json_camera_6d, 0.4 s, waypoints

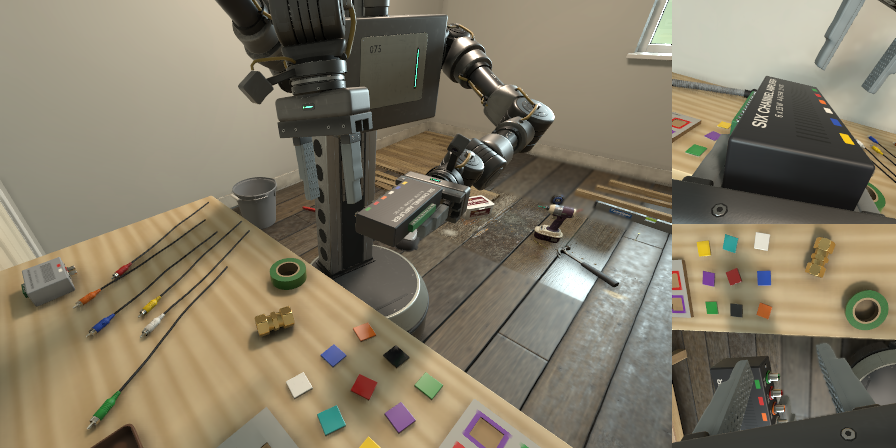R -5 -43 439, 12 93 34, -81 -11 58, 57. L 97 -5 495, -62 43 -65, -78 -32 53, 60. Camera 389, -3 -85 -53
{"right": {"position": [-0.005, -0.043, 0.439], "rotation": [-0.581, 0.339, -0.740, -0.806, -0.109, 0.582], "gripper": 0.057}, "left": {"position": [0.097, -0.005, 0.495], "rotation": [-0.022, -0.841, -0.540, -0.782, -0.322, 0.534], "gripper": 0.060}}

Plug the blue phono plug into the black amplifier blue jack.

{"right": {"position": [-0.115, -0.018, 0.443], "rotation": [-0.477, 0.182, -0.860, -0.878, -0.127, 0.461], "gripper": 0.038}, "left": {"position": [0.097, -0.005, 0.494], "rotation": [-0.022, -0.843, -0.538, -0.783, -0.320, 0.533], "gripper": 0.050}}
